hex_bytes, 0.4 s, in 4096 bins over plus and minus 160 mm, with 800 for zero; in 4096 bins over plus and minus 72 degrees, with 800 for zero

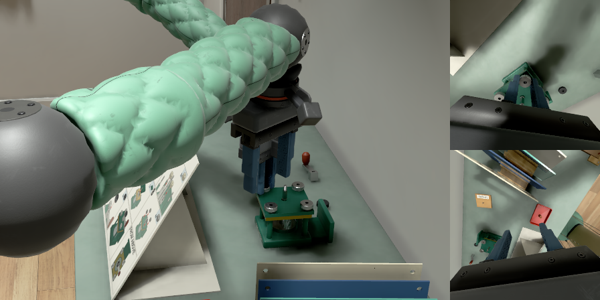R 73 532 938, 0 100 0, -72 0 -70, 58. L 94 747 1281, 0 100 0, 66 0 75, 23. Camera 845, 1 46 89, 100 -2 0

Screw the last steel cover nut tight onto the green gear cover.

7FF8047FE80080080077E8048018007FC7FFD34D70
